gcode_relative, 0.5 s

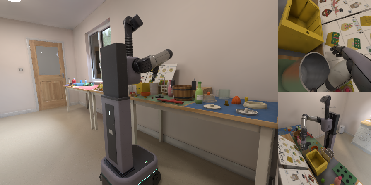R 525 158 894, 0 0 -100, 65 76 0, 81, tips 13 -31 89, 18 110 90, 3 111 91, -11 111 87. Base. Camera -644 -876 998, 66 74 -15, 74 -67 -3

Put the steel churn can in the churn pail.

G91 G1 X-0.7 Y-0.5 Z-22.1
